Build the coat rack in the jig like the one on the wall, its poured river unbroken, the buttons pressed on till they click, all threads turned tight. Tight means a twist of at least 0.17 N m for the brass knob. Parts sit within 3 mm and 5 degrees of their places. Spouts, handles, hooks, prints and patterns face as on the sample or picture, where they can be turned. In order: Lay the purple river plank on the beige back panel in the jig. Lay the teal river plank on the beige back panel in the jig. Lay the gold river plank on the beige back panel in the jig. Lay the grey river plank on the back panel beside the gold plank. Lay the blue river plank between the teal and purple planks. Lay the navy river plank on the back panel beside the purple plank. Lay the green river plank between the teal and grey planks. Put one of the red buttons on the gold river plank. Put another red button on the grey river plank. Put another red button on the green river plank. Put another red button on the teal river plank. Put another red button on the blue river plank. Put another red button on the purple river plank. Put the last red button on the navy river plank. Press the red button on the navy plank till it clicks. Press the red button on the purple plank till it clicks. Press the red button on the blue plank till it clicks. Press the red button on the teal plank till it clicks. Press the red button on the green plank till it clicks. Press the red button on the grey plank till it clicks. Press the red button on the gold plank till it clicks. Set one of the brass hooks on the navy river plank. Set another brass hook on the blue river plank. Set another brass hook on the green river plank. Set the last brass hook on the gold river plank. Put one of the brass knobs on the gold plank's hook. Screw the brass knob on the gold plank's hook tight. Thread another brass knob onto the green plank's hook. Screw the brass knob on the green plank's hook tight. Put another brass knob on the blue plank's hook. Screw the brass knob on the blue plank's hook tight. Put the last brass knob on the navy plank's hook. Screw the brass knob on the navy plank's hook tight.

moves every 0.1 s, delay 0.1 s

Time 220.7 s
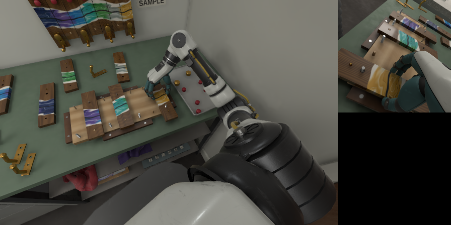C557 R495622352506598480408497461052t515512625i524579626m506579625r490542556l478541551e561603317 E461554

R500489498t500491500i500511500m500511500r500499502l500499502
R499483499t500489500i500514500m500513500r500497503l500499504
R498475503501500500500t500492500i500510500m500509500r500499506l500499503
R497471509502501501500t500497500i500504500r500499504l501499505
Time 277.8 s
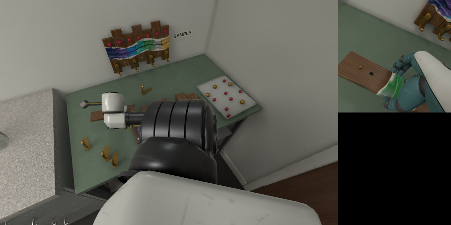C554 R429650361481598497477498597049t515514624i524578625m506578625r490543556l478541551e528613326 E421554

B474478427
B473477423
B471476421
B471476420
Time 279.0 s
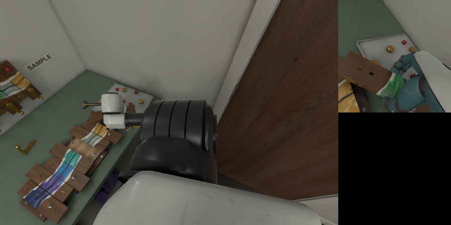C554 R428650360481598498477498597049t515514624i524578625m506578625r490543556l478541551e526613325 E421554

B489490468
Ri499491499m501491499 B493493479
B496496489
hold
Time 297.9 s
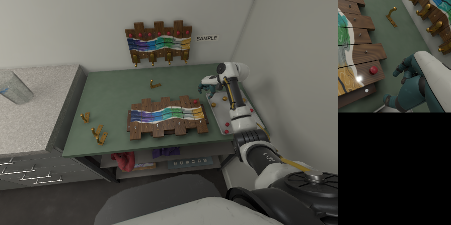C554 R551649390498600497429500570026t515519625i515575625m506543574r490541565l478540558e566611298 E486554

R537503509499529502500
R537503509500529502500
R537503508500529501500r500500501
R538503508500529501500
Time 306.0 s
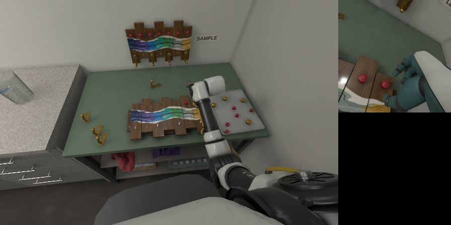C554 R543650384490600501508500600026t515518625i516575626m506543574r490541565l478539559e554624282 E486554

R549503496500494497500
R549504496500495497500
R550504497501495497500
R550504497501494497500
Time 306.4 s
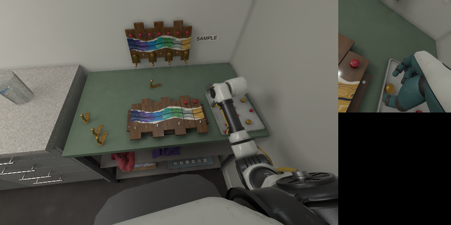C554 R562652383494600500500500600025t515519625i516575626m506543574r490540566l478539559e569620280 E486554

R548504496500495497500
R545503496500495497500
R539503497500496497500
R530502498501497498500
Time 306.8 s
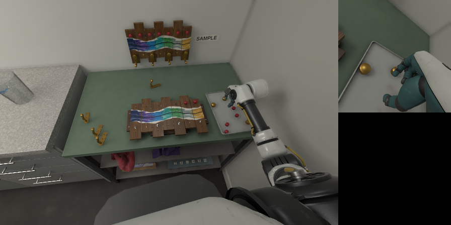C554 R582655382498600500492500600025t515519625i516575626m506543574r490540566l478539559e585613278 E486554

R519501499501498499500
R510499499
hold
hold
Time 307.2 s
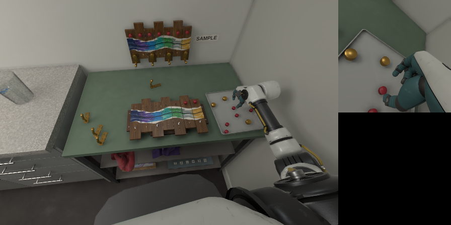C554 R592656381500600500489500599025t515519625i516575626m506543574r490540566l478539559e591608277 E486554

hold
R500507498t500506500i500495500
R501515496
R501519496t500506500i500494500
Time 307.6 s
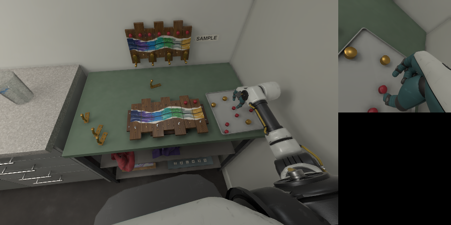C554 R592659381500600500489500599019t515523625i516572626m506543574r490540566l478539559e591609276 E486554

R500517498t499506500i499494500
R499512499t499505500i499494500
R499508499t500506500i500494500
Rt500505500i500493500
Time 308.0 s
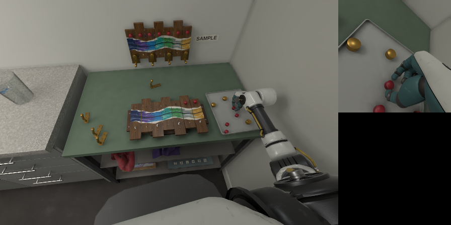C554 R593665380500600500489500599011t515529625i515566626m506543574r490540566l478539559e588611276 E486554

Rt500506500i501493500
R499499499t500502499i500497499
Rt501507498i501494498r500500499
Rt501511496i501490496m500500497r500500497l501500498
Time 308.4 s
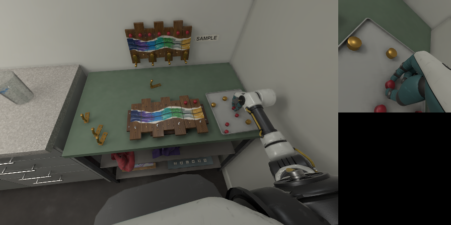C554 R593666380500600501489499599006t515531625i515562626m506544574r490540566l478539559e588611276 E486554

Rt501513496i502488496
Rm500500497r500500497l501501497
R499498500m500500497r500500497
Rm500500497r500500497l500500498
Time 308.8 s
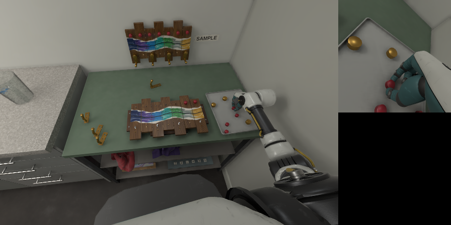C554 R593666380500600500489500599005t515532624i515561625m506544570r490540562l479540556e588611276 E486554

Rm500500497r500500497l500500498
hold
Rm500500497r500501497l500501498
hold
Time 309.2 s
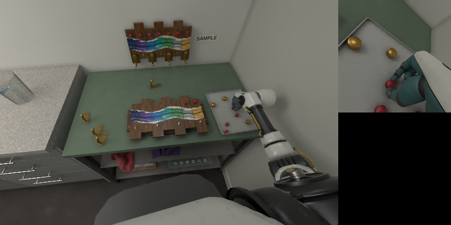C554 R593666380500600500489500599005t515532624i515561625m506544568r490540559l479540554e588611277 E486554

R494492499500499500500t502512497m500500497l500501498
R485482500500497500500m500500497r499501498l500501498
R471478500500495499500
R456481501500492499500
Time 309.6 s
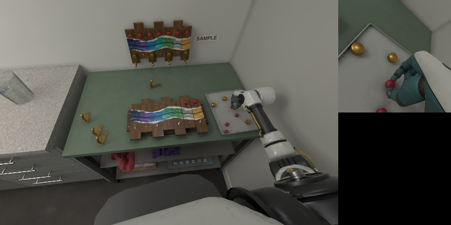C554 R589661380500600500487500599005t515532625i515561625m507544564r490541557l478542552e588611276 E486554

R446486501499491500500m500501499r500502499
R443487502499490500500
R442487502500490500500
R444488502500490500500
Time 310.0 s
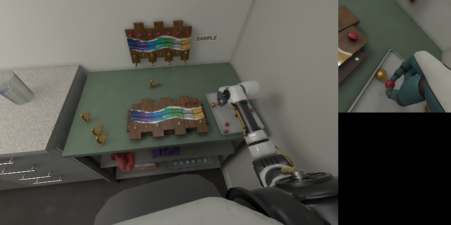C554 R567656381501600500474500596005t515532625i515561625m507545563r490543556l478542551e578617279 E486554

R444488501500490501500
R444488502500490501500
R444490501500490500500
R443492501500489500500
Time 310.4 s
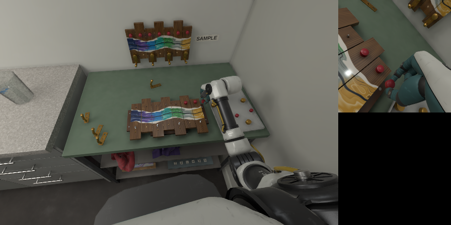C554 R541651382500600500458500591005t515532625i515561625m507545562r490543556l478542551e557622284 E486554

R442494501500489500500
R443494502500490500500
R447497501500491500500
R455503500500492500500
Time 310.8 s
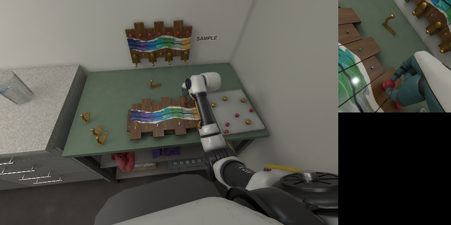C554 R521650383500600500447500585005t515532625i515561625m507545562r490543556l478542551e542622287 E486554

R468509500500494500500
R483512500
R494510499
hold
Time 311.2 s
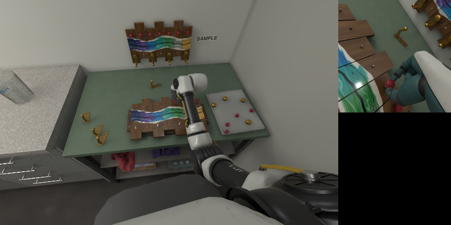C554 R510654383500600500441501581005t515532625i515561625m507545562r490543556l478542551e531621288 E486554

hold
hold
R500501499
R501503499
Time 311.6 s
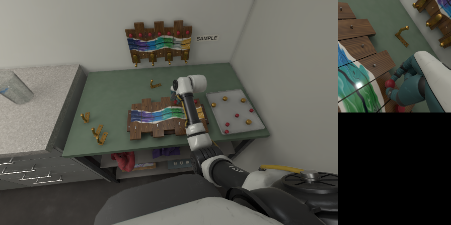C554 R509655383500600500441500581005t515532625i515561625m507545562r490543556l478542551e531621288 E486554

R501503499
R500501499
R500500499
R499501498
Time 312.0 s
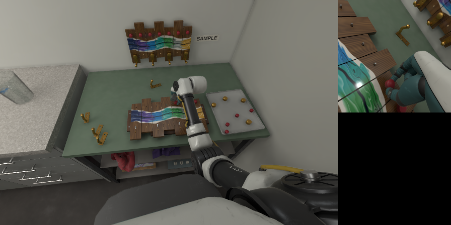C554 R510656383500600500441500581005t515532625i515561625m507545562r490543556l478542551e531621288 E486554

R499501499
R499501499
hold
hold
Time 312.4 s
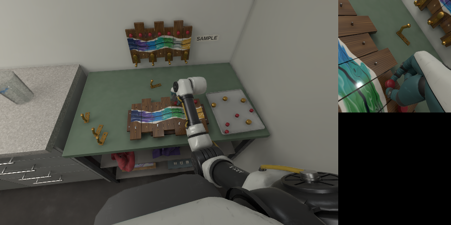C554 R510658383500600500441500581005t515533625i515561625m507545562r490543556l478542551e531621287 E486554

hold
R499500499t502509497i501492497
R499501499t500503499i500497499
R499499499t500499500i500501500
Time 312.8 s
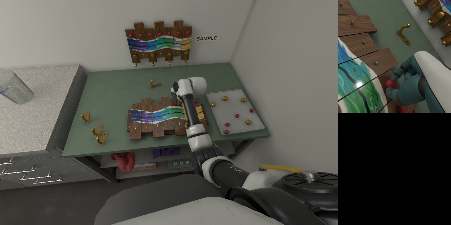C554 R510658383500600500441500581006t515532624i515561625m507545562r490543556l478542551e531621287 E486554

R500495498t500497500i500503500
R500489498t500495500i500505500
R501484498500499500500t500486500i500514500m500499505r500498504l501498502
R507478496500496500500t500489500i500511500m500499506l501497503
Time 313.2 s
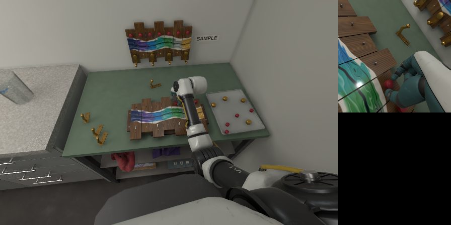C554 R510655383500600500441500580016t515525625i515569625m507545564r490542556l478541552e531621288 E486554

R517477491500492500500i500506500m500500506r500498507l500499504
R532485484500485500500m500500506l500499503
R544495479500480500500m500500505r500500504
R549501477500478500500m500499504r500500502l500500502
